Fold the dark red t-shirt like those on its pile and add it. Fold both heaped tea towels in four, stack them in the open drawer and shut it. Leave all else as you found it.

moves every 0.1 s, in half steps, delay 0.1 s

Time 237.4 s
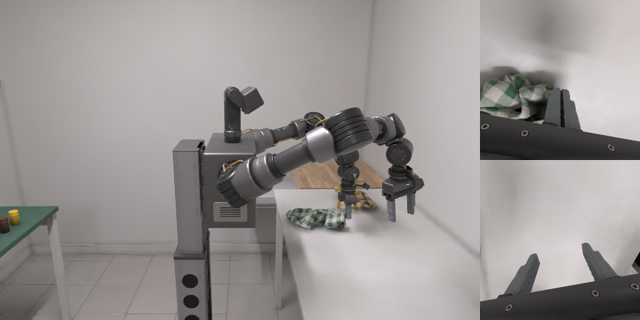C515 R627623521514599502410514459069e569545483 L621673637508600500491500400002e585575680

L491402499500500480500
L488396498499498478500
L490394498501498476500e461426521
L490392498500498474500e458426518
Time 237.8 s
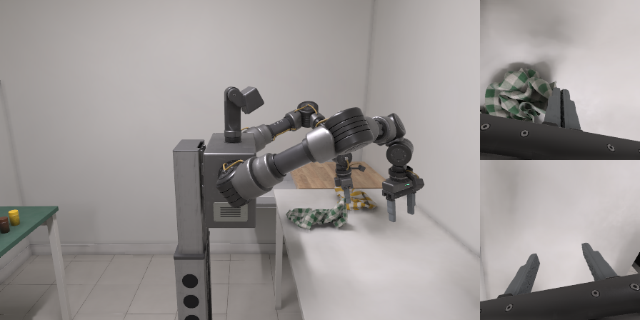C515 R627623521514599502410514459069e569545483 L619651637524597500492502400002e577559686

L492388497499498472500e454428515
L491388495499498472500e452432514
L494384496500498470500
L495384493500498470500
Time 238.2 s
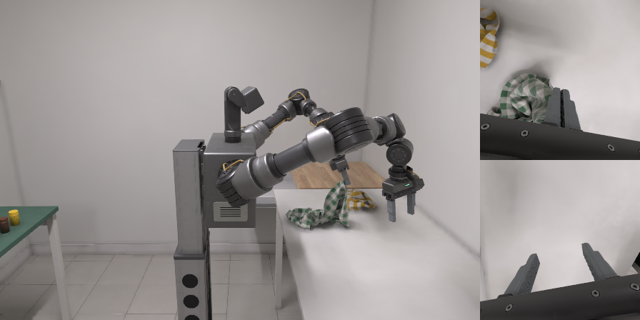C515 R627623521514599502410514459069e569545483 L617628636543590499494502400002e567545689

L500384489498496470500
L505384481498496470500
L511384469498496470500e461438475
L515384459498498470500e455428456
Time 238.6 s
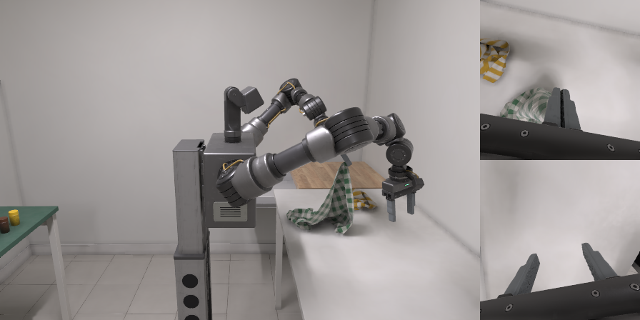C515 R627623522514599502410514459069e569545483 L618605632561579499496502400002e558534688

L517386449498498470500e452424444
L518388445498498470500e458436442
L519388442499498472500e467450442
L519390444497498473500e472460445
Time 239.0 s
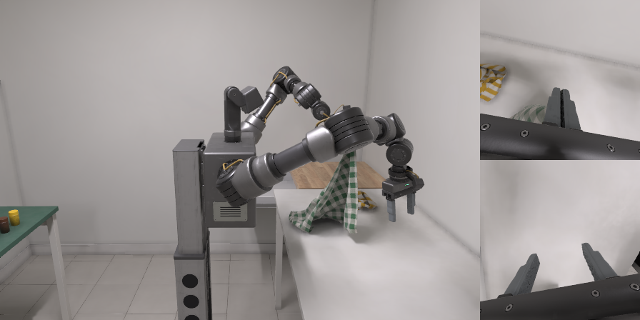C515 R627623521514599502410514459069e569545483 L621583622576566499498501400002e550521677

L520394446497498473500e473464446
L518398451500498474500e474468450
L514400452500500474500e474472455
L512400456501500476500e476474458
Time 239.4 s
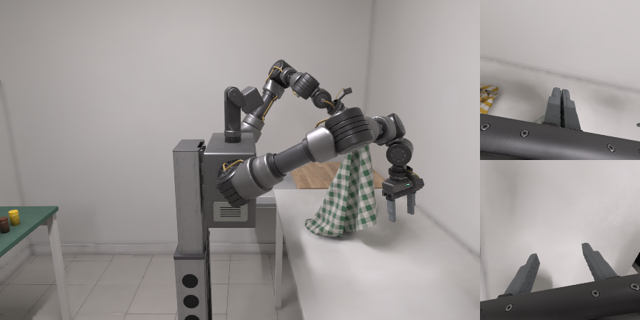C515 R627623521514599502410514459069e569545483 L625562612586551500499500400002e545514667

L511404459499500477500e476476460
L511412460499500478500e478480459
L511416460500500480500
L512418462500500480500
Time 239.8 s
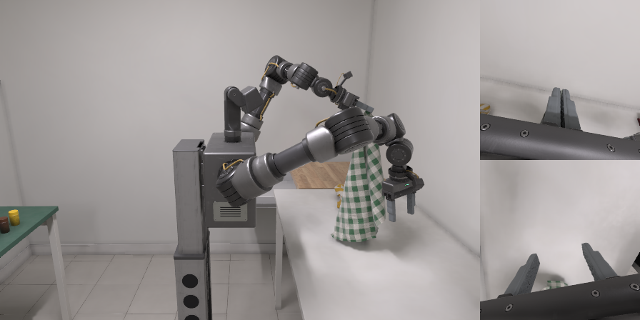C515 R627623521514599502410514459069e569545483 L627544603592538499499500400002e540510659

L510422463500500480500
L509430466499500483500
L506436469500500485500
L505458481
